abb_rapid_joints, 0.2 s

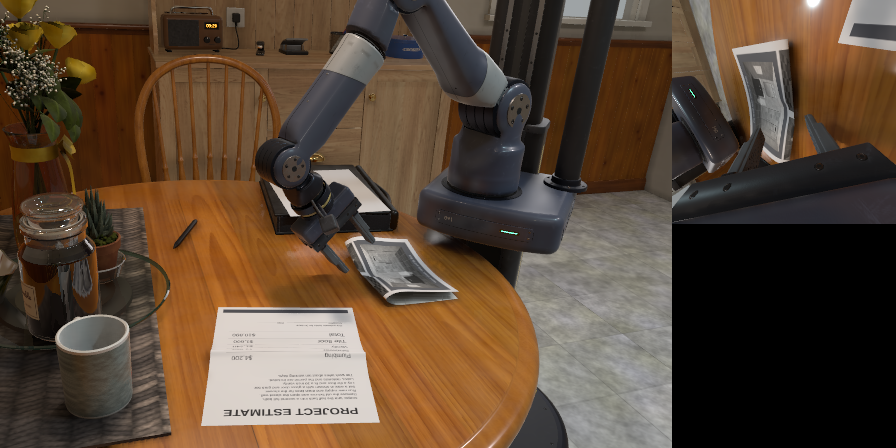R joints 28 58 81 7 80 89, 382 -140 54, -50 39 -77, 69 -36 -63, 60. Torso joints 487. Camera 1298 228 517, -84 -38 -39, -43 90 6
MoveAbsJ [27.7,57.8,81.4,6.5,79.8,89.0], vmax, fine, tool0;
g_MoveTo 60.1;
Set_torso [486.6];

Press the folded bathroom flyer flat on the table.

MoveAbsJ [26.3,55.0,83.7,4.0,76.7,82.8], vmax, fine, tool0;
g_MoveTo 66.1;
